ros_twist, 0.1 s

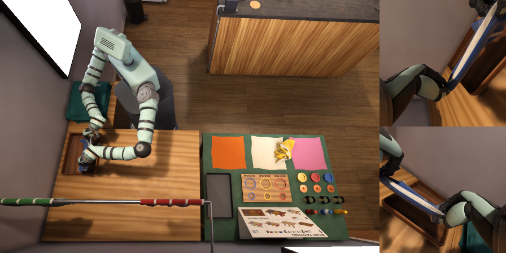R 471 121 198, 16 21 -97, 78 -63 -1, 2, tips 14 34 103, 18 48 105, 4 48 104. L 572 251 196, 15 21 -97, -78 62 1, 0, tips 13 -36 102, 17 -48 105, 3 -48 104. Base. Camera 283 811 1495, -27 -26 -93, -77 63 4

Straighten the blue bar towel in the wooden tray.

right_twist: {linear: {x: -0.072, y: 0.067, z: 0.005}, angular: {x: -0.03, y: -0.04, z: 0.00}}
right_gripper: {position: 0.000}
right_thumb: {thumb_x: 0.000, thumb_y: 0.000, thumb_z: 0.000}
right_index: {index_x: 0.000, index_y: 0.000, index_z: 0.000}
right_middle: {middle_x: 0.000, middle_y: 0.000, middle_z: 0.000}
left_twist: {linear: {x: -0.071, y: 0.062, z: -0.001}, angular: {x: -0.03, y: -0.04, z: 0.00}}
left_gripper: {position: 0.000}
left_thumb: {thumb_x: 0.000, thumb_y: 0.000, thumb_z: 0.000}
left_index: {index_x: 0.000, index_y: 0.000, index_z: 0.000}
left_middle: {middle_x: 0.000, middle_y: 0.000, middle_z: 0.000}
cmd_vel: {linear: {x: 0.002, y: -0.001}, angular: {z: -0.01}}
